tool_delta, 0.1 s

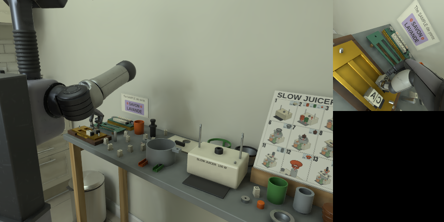R -370 438 1174, -9 99 -13, 61 16 77, 6, tips 13 26 104, 13 52 105, 6 37 53, -8 35 47. Base. Camera 1331, 1 28 96, 100 -2 0

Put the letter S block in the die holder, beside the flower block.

R500498501489500500494t501513496i502488496m500500500r500500501 B500500500
